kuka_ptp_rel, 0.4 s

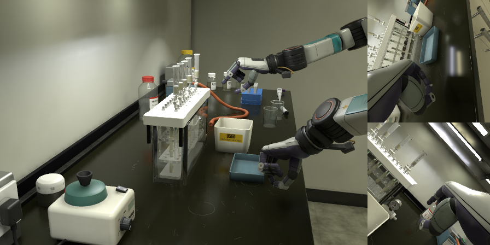R joints 53 53 -75 104 -12 -44 81, 625 -204 182, 60 -1 -80, 79 17 59, 20, tips 15 20 122, 15 75 123, 6 36 87, -9 31 78, -18 32 70. L joints 55 60 -93 109 19 -36 30, 476 223 34, 28 26 -93, -68 73 0, 0, tips 17 -39 104, 20 -54 102, 7 -33 77, -8 -30 69, -17 -30 62. Torso joints 578. Camera 495 1062 441, 21 -93 -29, -97 -23 1

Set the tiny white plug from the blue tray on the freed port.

R: PTP_REL {A1 0.49, A2 0.13, A3 -0.70, A4 0.08, A5 -0.20, A6 -0.06, A7 0.55}
R: GRIP(20.7)
L: PTP_REL {A1 0.49, A2 -0.48, A3 0.45, A4 2.91, A5 -7.79, A6 -2.76, A7 -3.60}
